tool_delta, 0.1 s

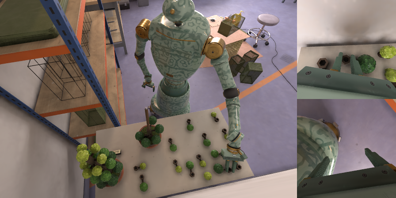R -61 1374 1057, 1 100 -1, -87 1 50, 110. L 434 991 141, -8 68 -72, -99 0 11, 24. Base. Camera 1715, -4 83 55, 100 5 0

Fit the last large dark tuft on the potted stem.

L517502484500500500492 B500500500
